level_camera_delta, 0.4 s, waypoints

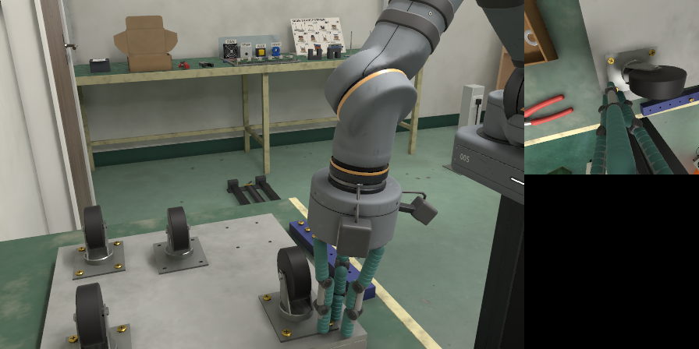R 87 390 488, -7 100 6, -78 -10 62, 19. Base. Camera 1215, -1 36 93, 100 2 0

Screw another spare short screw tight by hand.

R501500509500394499500 B500500500
